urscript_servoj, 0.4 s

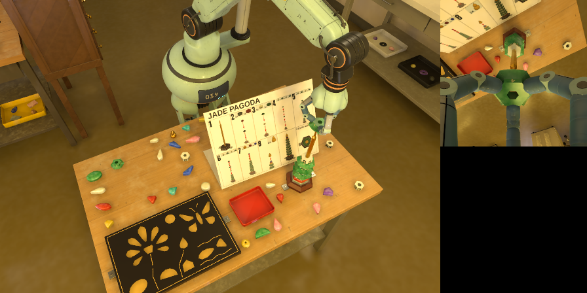R joints -11 30 69 -2 73 -19, 564 106 326, 0 -1 -100, 86 51 -1, 30, tips 0 -24 132, 20 10 132, -21 11 132. Torso joints 270. Base. Camera 991 -418 1029, -55 26 -79, 44 90 -2
servoj([-0.1942, 0.5265, 1.2128, -0.0414, 1.2699, -0.3288])
rq_move(200)
set_thumb([0.000, -0.024, 0.132])
set_index([0.020, 0.010, 0.132])
set_middle([-0.021, 0.011, 0.132])
set_torso([0.270])
set_base([0.000, 0.000, 0.0000])

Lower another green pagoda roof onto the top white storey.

servoj([-0.1977, 0.5332, 1.2560, -0.0419, 1.2209, -0.3230])
rq_move(227)
set_thumb([0.000, -0.020, 0.130])
set_index([0.013, 0.007, 0.129])
set_middle([-0.014, 0.007, 0.129])
